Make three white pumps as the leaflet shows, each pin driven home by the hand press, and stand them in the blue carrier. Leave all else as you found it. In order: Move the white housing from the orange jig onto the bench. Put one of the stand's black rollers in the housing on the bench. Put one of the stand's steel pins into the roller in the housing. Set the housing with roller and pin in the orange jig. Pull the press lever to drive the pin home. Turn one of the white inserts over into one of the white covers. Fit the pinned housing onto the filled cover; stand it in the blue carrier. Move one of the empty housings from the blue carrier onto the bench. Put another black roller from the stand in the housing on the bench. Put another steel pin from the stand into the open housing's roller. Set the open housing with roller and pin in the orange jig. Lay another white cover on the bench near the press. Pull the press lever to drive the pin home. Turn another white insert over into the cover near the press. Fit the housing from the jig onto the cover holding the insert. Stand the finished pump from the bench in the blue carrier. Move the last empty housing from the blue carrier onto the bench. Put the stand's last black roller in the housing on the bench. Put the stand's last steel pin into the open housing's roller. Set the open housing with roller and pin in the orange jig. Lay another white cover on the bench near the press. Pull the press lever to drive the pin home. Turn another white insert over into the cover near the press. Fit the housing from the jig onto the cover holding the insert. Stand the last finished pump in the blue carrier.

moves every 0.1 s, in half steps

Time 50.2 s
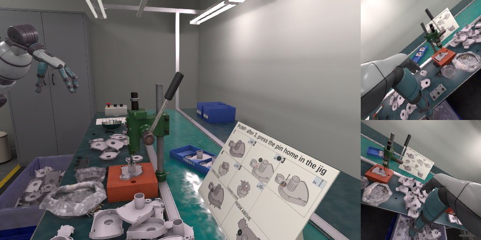C514 R381517368500600500600500504119t521486652i530630654m506630655e348491256 L361528505500600500400500496119t521514652i530370654m506370654e255544545

hold
hold
B503504503
B508510507
B514517512
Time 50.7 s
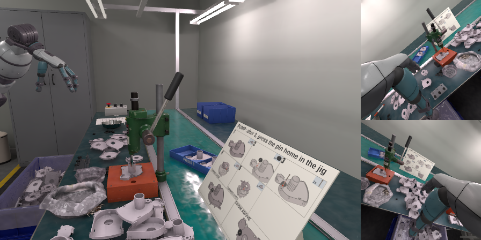C514 R383517372500600501600500505119t521486652i530630654m506630655e350491258 L360528508500600501400500495119t521514652i530370654m506370654e255544547

B519523516
B524528521
B527533524
B529536526
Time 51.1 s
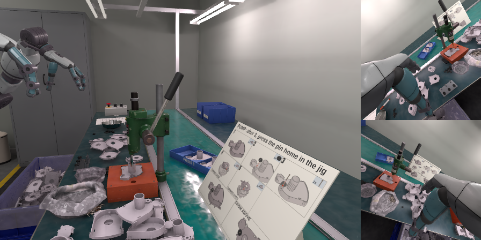C514 R392517393500600500599500511119t521486652i530630654m506630655e364491276 L362528528500600501401500489119t521514652i530370654m506370654e253544559

B530538527
B532539528
B532539528
B531538527
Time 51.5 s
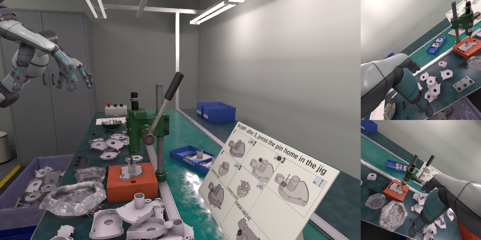C514 R401517422500600500598500518119t521486652i530630654m506630655e383491303 L361528554500600500402500481119t521514652i530370654m506370654e251544576

B528535525
B525532523
B521527520
B517521516
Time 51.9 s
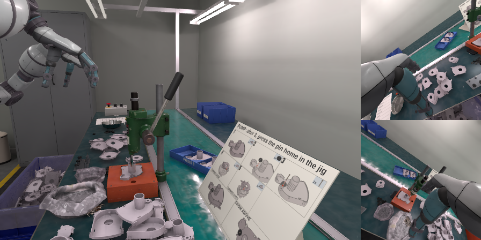C514 R407517446500600500597500525119t521486652i530630654m506630655e397491327 L358529575500600500403500475119t521514652i530370654m506370654e247544591

B513515511
B508509506
hold
hold
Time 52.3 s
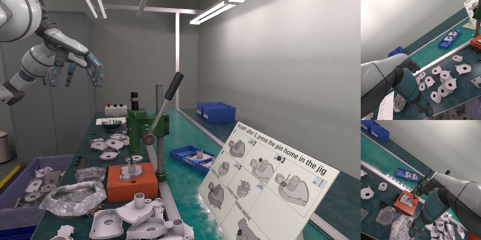C514 R408517452500600500597500526119t521486652i530630654m506630655e401491335 L358529580500600500404500473119t521514652i530370654m506370654e245544596

hold
hold
hold
hold
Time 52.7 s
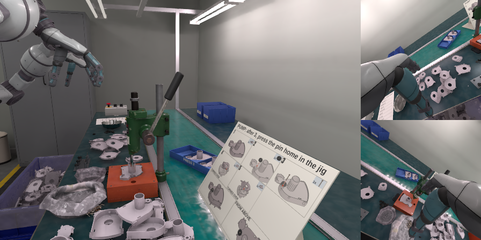C514 R408517452500600500597500526119t521486652i530630654m506630655e401491334 L358528580500600500404500473119t521514652i530370654m506370654e245544596

hold
hold
hold
hold
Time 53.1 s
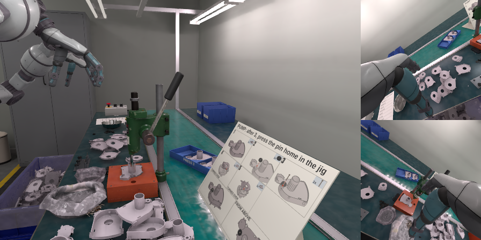C514 R408517451500600500597500526119t521486652i530630654m506630655e401491334 L358528580500600500404500473119t521514652i530370654m506370654e245544596

L501504501500498500500
L503508500497496500500
L504514499496494501500
L507518499494492500500e506516500
